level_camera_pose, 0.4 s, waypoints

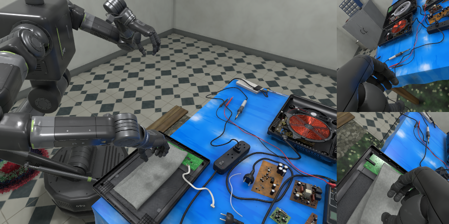R -64 584 487, -3 100 -3, 63 4 78, 27, tips 15 25 124, 21 68 125, 4 68 125, -12 68 122, -28 70 109. L -85 387 887, 16 99 -5, -96 17 24, 28, tips 15 -25 124, 21 -68 125, 4 -68 125, -12 -69 122, -28 -71 109. Camera 667, 0 63 78, 100 0 0
R484646372497600497563504578027t500500500i500500500m500500500r500500500l500500500 L479597472516599495404517524028t500500500i500500500m500500500r500500500l500500500

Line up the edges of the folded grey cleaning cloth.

R500649387496600496563506577028t500499500m500501500 Lm500499500l500500501
